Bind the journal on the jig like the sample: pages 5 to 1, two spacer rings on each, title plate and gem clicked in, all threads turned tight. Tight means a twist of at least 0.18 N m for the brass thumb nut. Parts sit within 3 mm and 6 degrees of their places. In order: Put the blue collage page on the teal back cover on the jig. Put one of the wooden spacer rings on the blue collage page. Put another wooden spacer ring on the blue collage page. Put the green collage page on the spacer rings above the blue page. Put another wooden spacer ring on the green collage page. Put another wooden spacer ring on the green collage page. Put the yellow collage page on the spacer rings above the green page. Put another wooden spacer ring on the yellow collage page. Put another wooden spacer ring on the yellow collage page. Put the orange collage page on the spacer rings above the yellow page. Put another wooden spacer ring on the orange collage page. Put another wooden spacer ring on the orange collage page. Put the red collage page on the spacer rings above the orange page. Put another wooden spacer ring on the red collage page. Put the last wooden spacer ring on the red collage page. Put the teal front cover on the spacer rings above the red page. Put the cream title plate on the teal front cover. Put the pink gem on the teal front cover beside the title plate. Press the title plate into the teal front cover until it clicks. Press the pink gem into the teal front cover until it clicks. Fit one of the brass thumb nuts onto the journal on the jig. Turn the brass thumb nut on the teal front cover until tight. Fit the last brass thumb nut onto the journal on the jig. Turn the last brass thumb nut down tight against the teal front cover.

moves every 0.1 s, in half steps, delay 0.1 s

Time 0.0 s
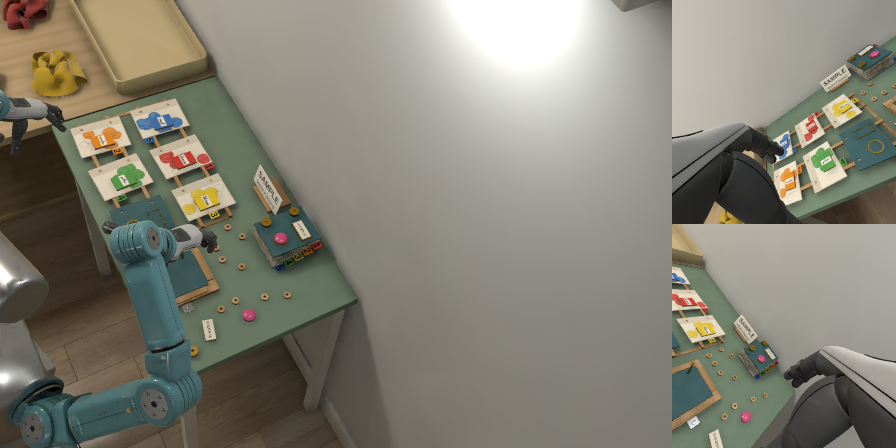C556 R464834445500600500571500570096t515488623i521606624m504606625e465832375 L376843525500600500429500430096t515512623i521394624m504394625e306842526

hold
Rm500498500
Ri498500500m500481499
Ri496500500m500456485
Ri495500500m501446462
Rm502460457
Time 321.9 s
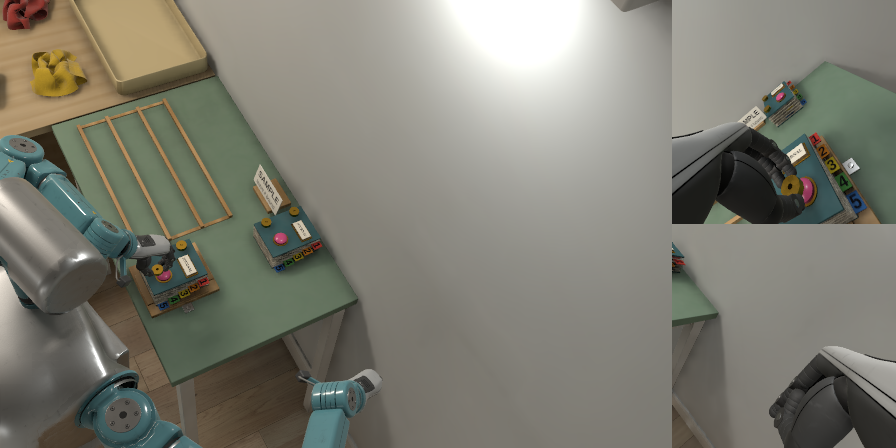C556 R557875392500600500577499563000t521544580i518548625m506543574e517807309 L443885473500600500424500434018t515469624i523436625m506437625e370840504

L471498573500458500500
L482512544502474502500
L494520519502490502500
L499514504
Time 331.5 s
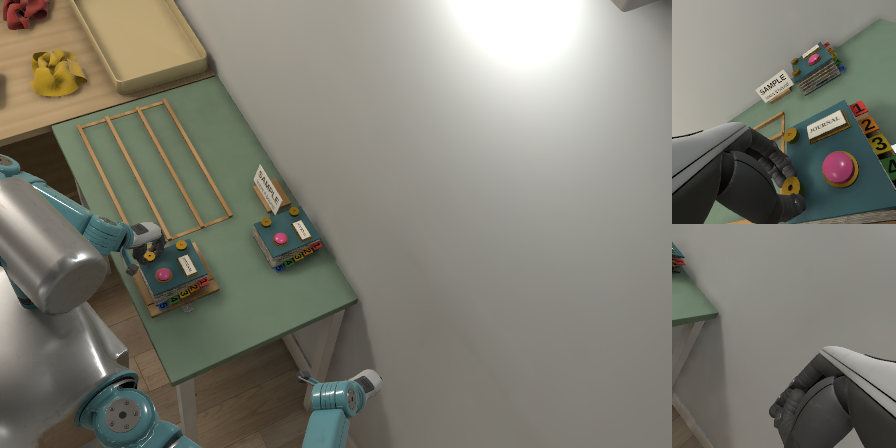C556 R557875392500600500577499564000t521544580i518548625m506543574e517807309 L438896485500600500435500424018t516469624i523437625m506437625e357847499

L500504500500608502500
L500504498500610500500
L500504498498604500500e491428525
L500504498498592500500e516426530
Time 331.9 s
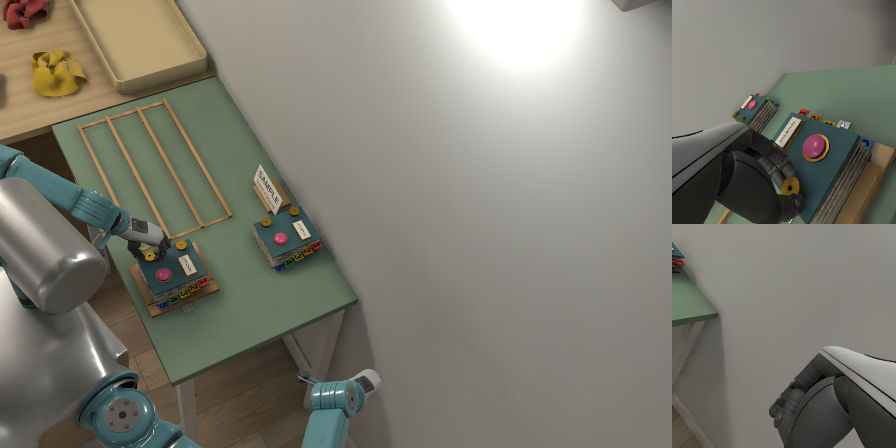C556 R557875392501600500577499564000t521544580i518548625m506543574e517807309 L438896485499600501401499488017t516469624i523437625m506437625e346833503

L500504500498580500500e531436528
L500504500498574500500
L500504500498572500500e540476515
L500504500498576500500
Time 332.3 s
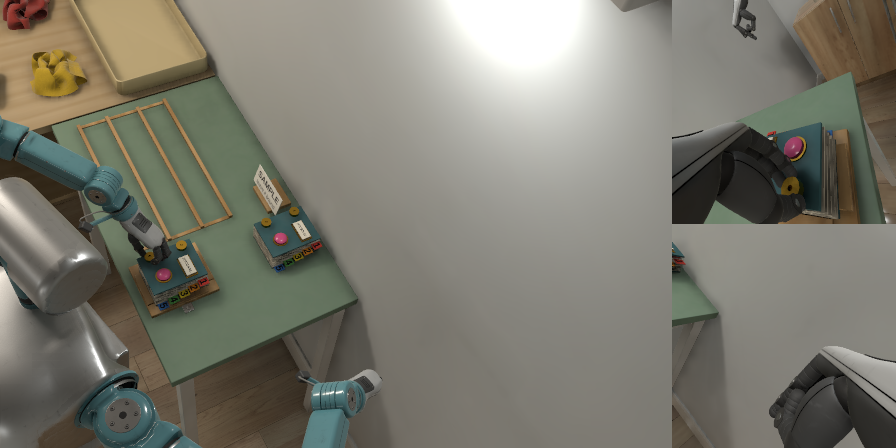C556 R557875392500600500577499563000t521544580i518548625m506543574e517807309 L438896485499600501410499544017t516469624i523437625m506437625e351821509

L500504500498578500500
L500504498498590500500
L500504498500604500500
L500504498500614500500e597512500
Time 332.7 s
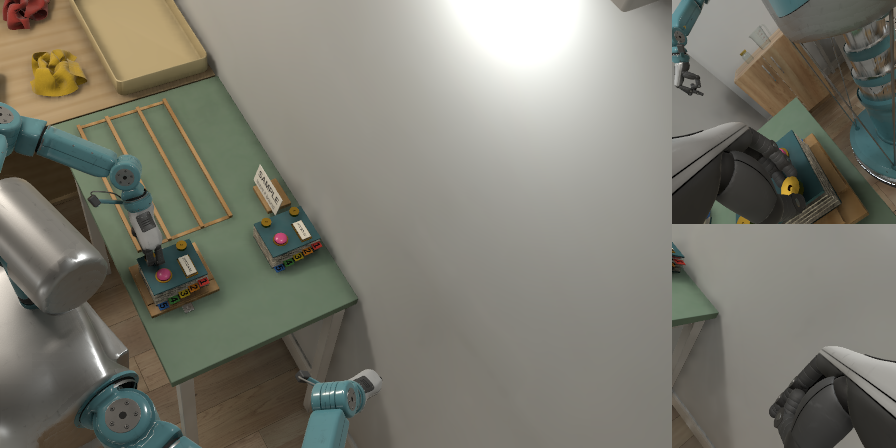C556 R557875392501600500577499563000t521544580i518548625m506543574e517807309 L438896485500600501451499587017t516469624i523437625m506437625e361821510

L501504496498616500500
L501504496498616502500
L499504496500616502500e601500483
L499504496500618500500
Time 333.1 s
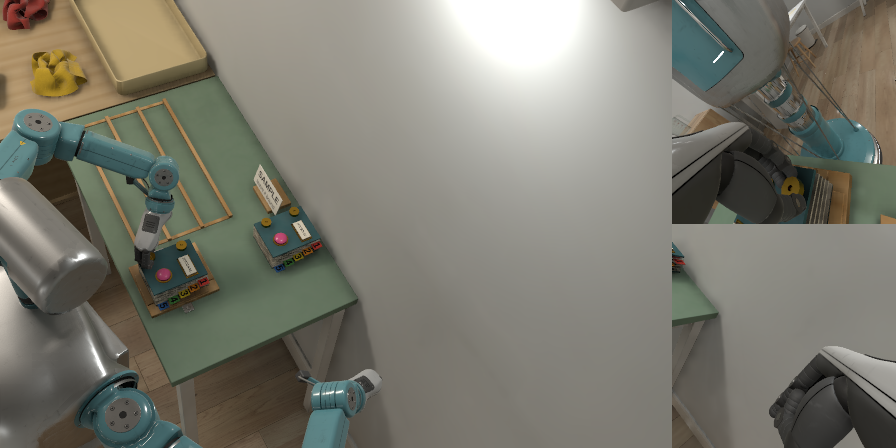C556 R557875392500600500577499563000t521544580i518548625m506543574e517807309 L438896485500600500530500595017t516470624i523438625m506437625e381824509

L498504498500618500500
L498504498500606502500e567492478
L498504498500592502500
L498504498500562502500
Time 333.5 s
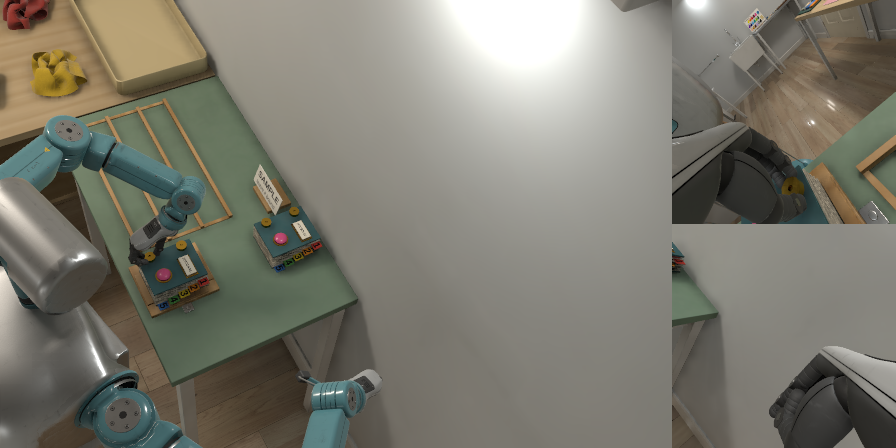C556 R557875392500600500577499563000t521544580i518548625m506543574e517807309 L438896485501600500588499547017t516470624i523438625m506437624e397822505

L498502498500528502500
hold
hold
Lt500490497i500503499m500504499
Lt500498500i500501500m500501500
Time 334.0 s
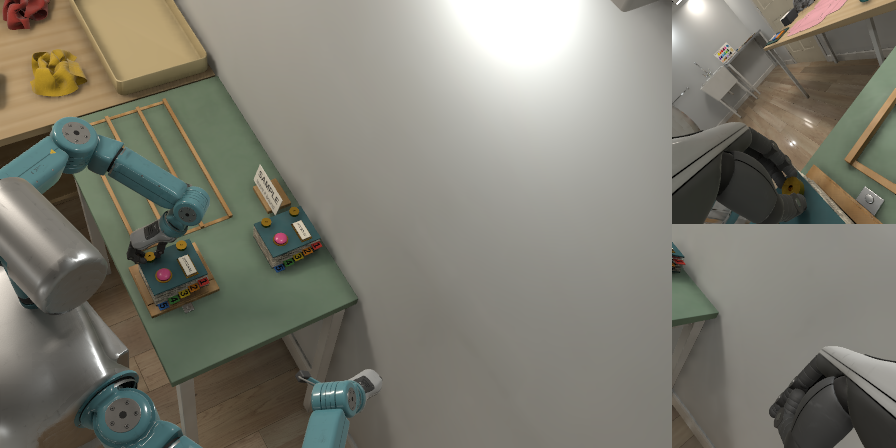C556 R557875392500600500577499564000t521544580i518548625m506543574e517807309 L438896485500600501596500529017t517470624i523438625m506437625e401821504

Lt500501500i500499500m500499500
Lt500501500i500498500m500498500
Lt500501500i500498500m500498500
hold
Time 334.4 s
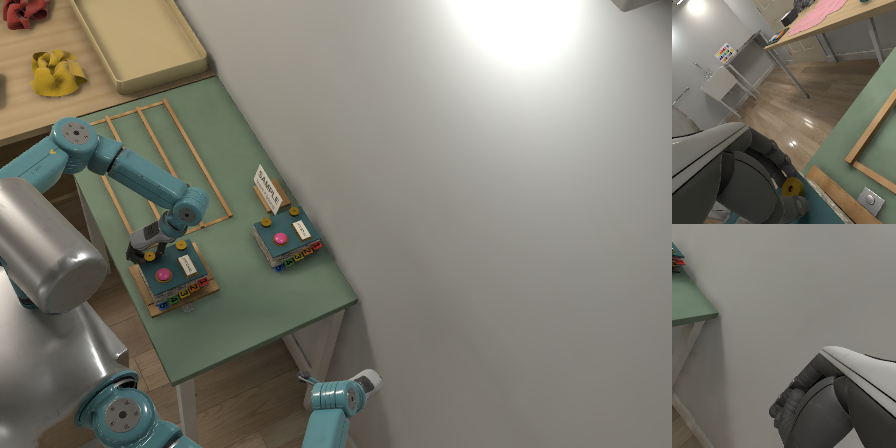C556 R557875392500600500577499564000t521544580i518548625m506543574e517807309 L438896485500600500596500529022t517473625i524436625m506436625e401821504

hold
L500498500t500500499
L500496500500492500500
L500494500500464500500
L502496500500432500500t499499500e470502512
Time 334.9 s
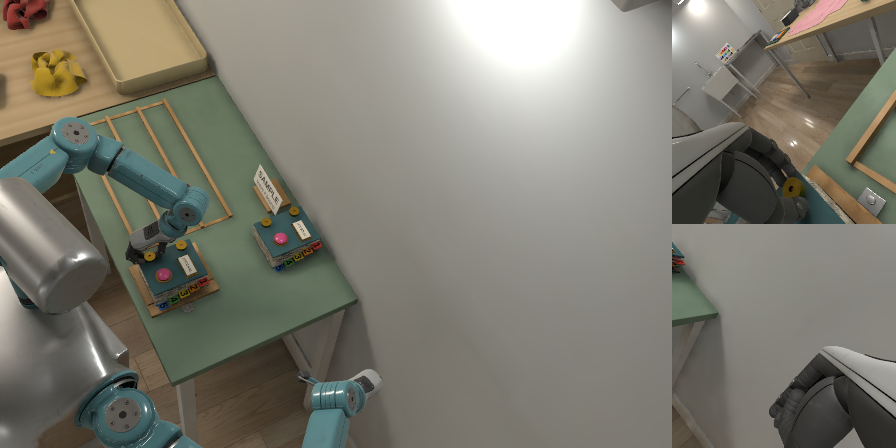C556 R557875392500600500577499563000t521544580i518548625m506543574e517807309 L438896485500600500595500530024t517474624i524435625m506435625e400821504

L500498502500406498500
L500498502500394498500t500499500
L500500500498388500500e421504522
L500500500498388500500
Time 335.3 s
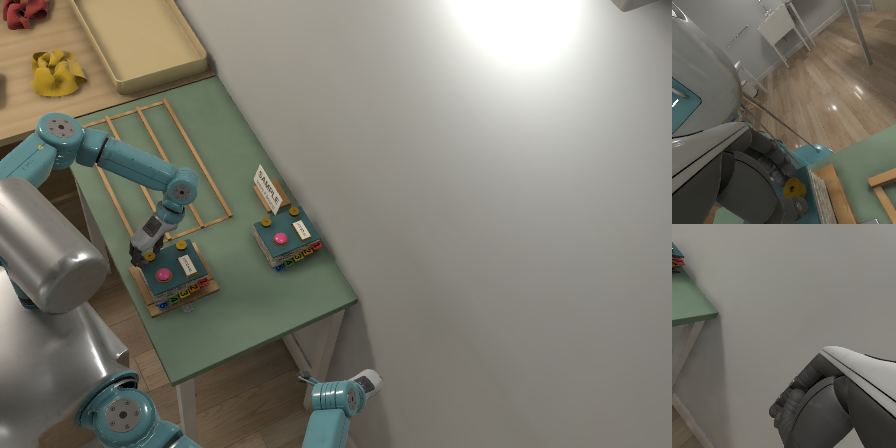C556 R557875392500600500577499564000t521544580i518548625m506543574e517807309 L438895485500600501560499580023t516473624i524435625m506435625e391823507

L500500500500388500500
L498500500500388500500t500501500e398494509
L498500500500388498500
L498500500500392498500
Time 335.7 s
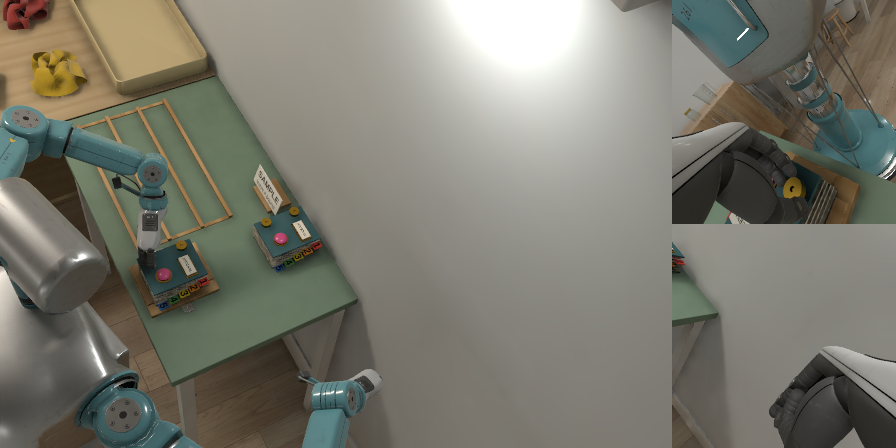C556 R557875392500600500577499564000t521544580i518548625m506543574e517807309 L438895485499600501483499599023t516473624i524435625m506435625e372822511

L498500500500402498500m500499500e426484495
L500500500500414500500
L500500500500422498500
L498502498498426498500e459504491
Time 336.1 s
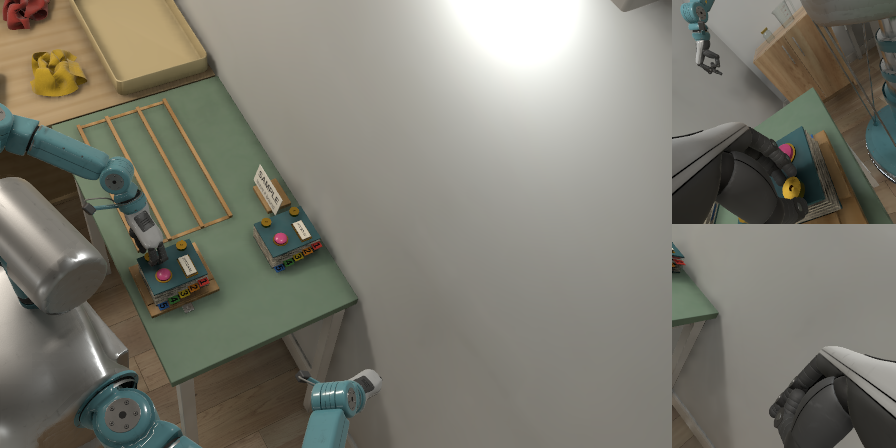C556 R557875392500600500577499563000t521544580i518548625m506543574e517807309 L437895485499600501423499563024t516474624i524435625m506434625e356819510

L499500496498426500500e460530485
L501500496498424500500e463552477
L502500500500414500500m500501500e470570470
L500500502502404500500e486578468
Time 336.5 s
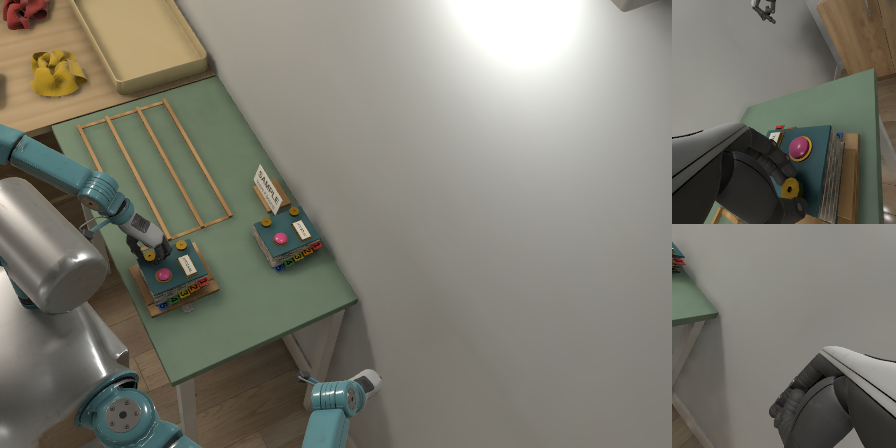C556 R557875392500600500577499564000t521544580i518548625m506543574e517807309 L437895484499600500401499515025t516474624i524435625m506433625e348824507

L499500504502394498500
L502500502502390498500m500502499
L502502502502398498500
L502504502502416500500t499498500i500499500m500501500
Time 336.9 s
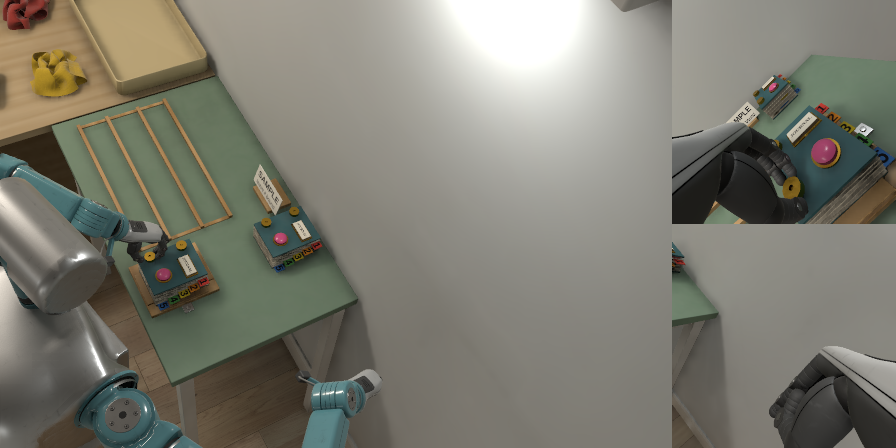C556 R557875392500600500577499563000t521544580i518548625m506543574e517807309 L437895485500600500416500445025t516474624i524435625m506433625e349840501

L500506500500450502500t499496500m500499500
L500506500500482502500
Lt499499500m500499500
Lt500497499i500502500m500502500
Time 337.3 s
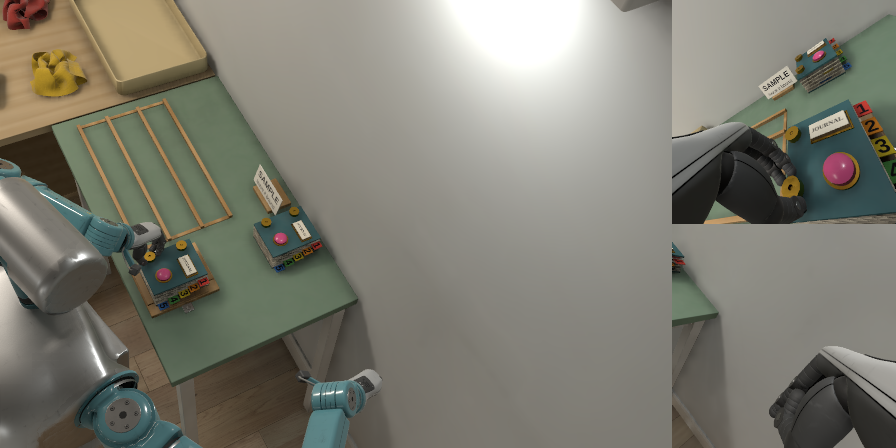C556 R557875392500600500577499563000t521544580i518548625m506543574e517807309 L438896485500600500444500417023t515472624i524434625m506434625e357849497

L502502500t500491498i499504499m500504499
L502502500500506500500t501486496i499507498m500507498
L500500500500532500500t501486496
L500500500500564500500t502486496i499506498m499506498e455448524
